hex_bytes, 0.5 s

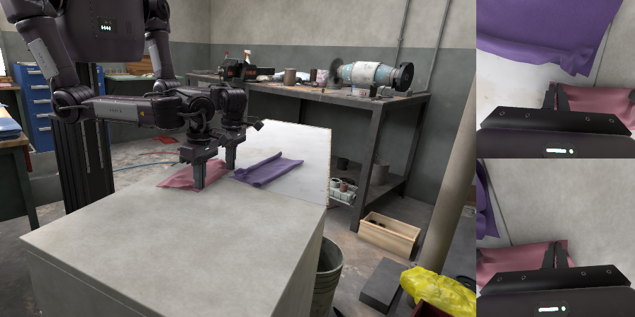R -91 346 739, 0 100 0, -48 0 -88, 4. L -10 346 887, 0 100 0, -48 0 -88, 4. Base. Camera 1160, 1 34 94, 100 -4 0

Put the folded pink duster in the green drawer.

7EE7FB71D81191B7FDFD17EE7FD725801929801F87800800800
